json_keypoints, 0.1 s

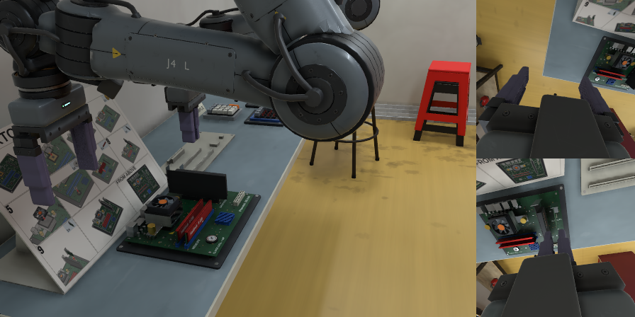R 200 -175 160, 0 0 -100, -5 -100 0, 12. L 212 242 265, 0 0 -100, 0 -100 0, 94. Base. Camera -187 721 550, 27 -86 -42, -96 -27 -5
{"right": {"points": [199.4, -175.4, 279.6, 200.4, -159.1, 159.6, 198.9, -191.2, 159.5]}, "left": {"points": [212.0, 241.8, 385.1, 212.0, 184.7, 265.2, 212.0, 298.7, 265.1]}, "base": [0.0, 0.0, 0.000]}

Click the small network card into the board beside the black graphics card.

{"right": {"points": [199.4, -175.4, 300.6, 201.4, -139.1, 180.6, 198.0, -211.2, 180.5]}, "left": {"points": [212.0, 241.7, 384.9, 212.0, 184.7, 264.9, 212.0, 298.7, 264.9]}}
